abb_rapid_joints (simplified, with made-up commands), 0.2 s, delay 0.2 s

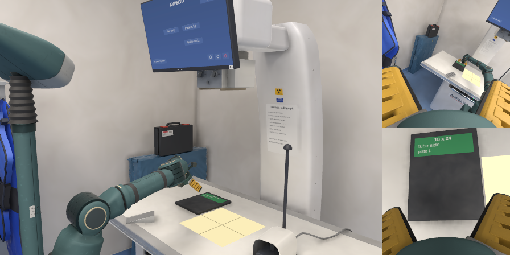R joints -90 -60 -108 60 75 -60 62, 365 -870 122, 6 -59 -80, -100 -10 0, 87. L joints -29 -16 -49 97 56 89 101, 388 307 587, 35 -94 -7, -90 -35 24, 87. Torso joints 110. Camera -894 184 689, 76 -63 -14, -64 -77 0
T_ROB_R: MoveAbsJ [-90.0,-59.8,-107.5,59.5,75.3,-59.8,62.5], v10, fine, tool0;
T_ROB_R: g_MoveTo 87.1;
T_ROB_L: MoveAbsJ [-28.7,-15.5,-48.6,96.6,55.6,89.2,101.0], v10, fine, tool0;
T_ROB_L: g_MoveTo 87.0;
Set_torso [109.7];

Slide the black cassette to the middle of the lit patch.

T_ROB_R: MoveAbsJ [-92.3,-61.9,-107.4,54.8,76.5,-60.5,59.4], v100, fine, tool0;
T_ROB_R: g_MoveTo 87.2;
T_ROB_L: MoveAbsJ [-28.7,-15.4,-48.6,96.6,55.6,89.2,100.9], v10, fine, tool0;
